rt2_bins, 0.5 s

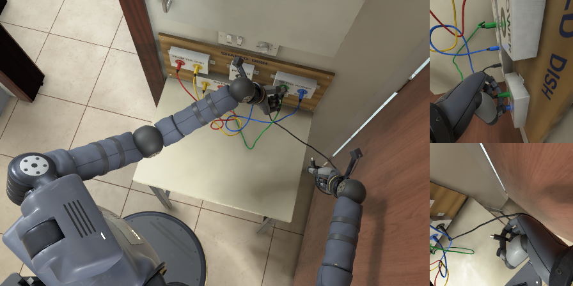R 617 -268 158, -10 83 -55, 54 -42 -73, 0, tips 16 39 103, 19 58 108, 7 45 63, -10 44 55, -22 42 51. L 754 -66 204, 81 -54 -24, 20 -14 97, 0, tips 16 -39 105, 18 -60 108, 7 -45 62, -10 -43 56, -22 -42 51. Base. Camera 181 -246 1368, 24 20 -95, 64 -77 0

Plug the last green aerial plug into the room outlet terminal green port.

0 128 128 128 128 128 128 253 128 128 128 128 128 128 128 128 128 128 128 128 128 128 128 135 130 128 128 128 128 255 128 128 128 128 128 128 128 128 128 128 128 128 128 128 128 128 128 128
